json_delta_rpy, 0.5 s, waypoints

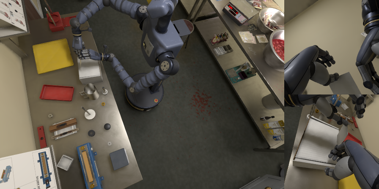R 566 -239 1019, -8 -2 -100, 44 89 -5, 28, tips 15 25 124, 21 68 126, 4 69 125, -13 69 121, -27 70 109. L 588 -135 1118, 95 -17 -25, -26 -1 -97, 26, tips 15 -24 125, 21 -65 125, 4 -65 125, -13 -65 121, -28 -68 109. Base. Camera 493 570 2062, -22 -27 -94, -92 36 11

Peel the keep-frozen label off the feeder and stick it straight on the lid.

{"right": {"position": {"x": 0.1, "y": -0.1, "z": 0.0}, "thumb": {"thumb_x": -0.3, "thumb_y": 0.5, "thumb_z": 0.0}, "index": {"index_x": 0.0, "index_y": -0.1, "index_z": 0.0}, "middle": {"middle_x": 0.0, "middle_y": 0.2, "middle_z": 0.3}, "little": {"little_x": -0.1, "little_y": 0.1, "little_z": 0.0}}, "left": {"position": {"x": -8.1, "y": 2.7, "z": -12.1}, "rotation": {"roll": -2.7, "pitch": 0.3, "yaw": -0.8}, "thumb": {"thumb_x": 0.0, "thumb_y": -1.0, "thumb_z": -1.0}, "index": {"index_x": 0.0, "index_y": 0.1, "index_z": 0.0}, "ring": {"ring_x": -0.3, "ring_y": 0.2, "ring_z": 0.1}, "little": {"little_x": -0.1, "little_y": -0.1, "little_z": 0.0}}}
